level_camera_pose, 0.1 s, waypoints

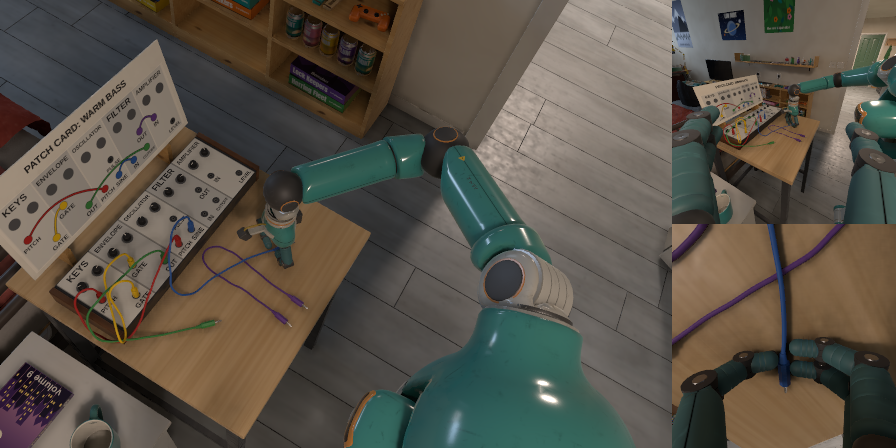R 38 1072 534, 0 100 0, -45 0 89, 10, tips 0 -14 129, 12 13 131, -12 13 131. L -49 722 -17, 5 7 100, 100 2 -5, 126, tips 0 75 145, 12 -74 147, -12 -74 147. Base. Camera 1071, 13 86 49, 99 -15 0
R510768384500600500455500589010t500500500i500500500m500500500 L488680246505507600600502495126t500500500i500500500m500500500 B500500500

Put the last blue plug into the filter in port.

R510768383500600500454500589003t500503500i500495500m500495500 L488680246504507600600503495126
